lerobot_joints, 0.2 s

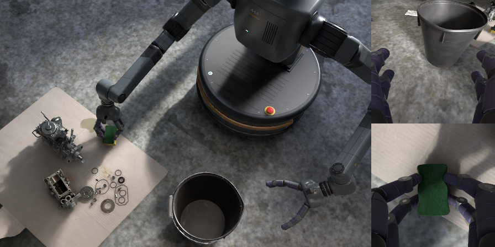R joints 8 28 -8 75 43 -61 54, 651 -420 40, 35 22 -91, 52 -85 0, 37, tips 22 -29 175, 22 27 174, -22 31 175, -22 -31 175. L joints -42 50 27 112 113 -41 25, 540 421 266, 69 -57 -45, -61 -79 7, 151, tips 22 88 176, 22 -88 176, -22 -88 176, -22 88 176. Torso joints 85. Camera 1159 363 1823, -39 -26 -88, -60 80 3
{"right_j1.pos": 8.4, "right_j2.pos": 27.9, "right_j3.pos": -8.0, "right_j4.pos": 74.8, "right_j5.pos": 43.4, "right_j6.pos": -61.1, "right_j7.pos": 53.6, "right_grip.pos": 24, "right_thumb_x.pos": 22.1, "right_thumb_y.pos": -28.7, "right_thumb_z.pos": 174.6, "right_index_x.pos": 22.1, "right_index_y.pos": 27.4, "right_index_z.pos": 174.3, "right_middle_x.pos": -22.1, "right_middle_y.pos": 31.0, "right_middle_z.pos": 174.8, "right_ring_x.pos": -22.1, "right_ring_y.pos": -31.4, "right_ring_z.pos": 174.9, "left_j1.pos": -42.2, "left_j2.pos": 50.3, "left_j3.pos": 27.3, "left_j4.pos": 112.0, "left_j5.pos": 112.6, "left_j6.pos": -41.2, "left_j7.pos": 24.9, "left_grip.pos": 100, "left_thumb_x.pos": 22.1, "left_thumb_y.pos": 87.6, "left_thumb_z.pos": 175.9, "left_index_x.pos": 22.1, "left_index_y.pos": -87.7, "left_index_z.pos": 175.9, "left_middle_x.pos": -22.1, "left_middle_y.pos": -87.7, "left_middle_z.pos": 175.9, "left_ring_x.pos": -22.1, "left_ring_y.pos": 87.7, "left_ring_z.pos": 175.9, "t1.pos": 85.5}

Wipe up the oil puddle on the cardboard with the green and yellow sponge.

{"right_j1.pos": 6.6, "right_j2.pos": 27.4, "right_j3.pos": -6.2, "right_j4.pos": 78.4, "right_j5.pos": 39.8, "right_j6.pos": -61.8, "right_j7.pos": 61.1, "right_grip.pos": 13, "right_thumb_x.pos": 22.1, "right_thumb_y.pos": -25.8, "right_thumb_z.pos": 174.6, "right_index_x.pos": 22.1, "right_index_y.pos": 24.4, "right_index_z.pos": 174.3, "right_middle_x.pos": -22.1, "right_middle_y.pos": 24.0, "right_middle_z.pos": 173.8, "right_ring_x.pos": -22.1, "right_ring_y.pos": -24.4, "right_ring_z.pos": 173.9, "left_j1.pos": -42.2, "left_j2.pos": 50.3, "left_j3.pos": 27.3, "left_j4.pos": 112.0, "left_j5.pos": 112.6, "left_j6.pos": -41.2, "left_j7.pos": 24.9, "left_grip.pos": 100, "left_thumb_x.pos": 22.1, "left_thumb_y.pos": 87.6, "left_thumb_z.pos": 175.9, "left_index_x.pos": 22.1, "left_index_y.pos": -87.7, "left_index_z.pos": 175.8, "left_middle_x.pos": -22.1, "left_middle_y.pos": -87.7, "left_middle_z.pos": 175.8, "left_ring_x.pos": -22.1, "left_ring_y.pos": 87.7, "left_ring_z.pos": 175.8, "t1.pos": 85.5}
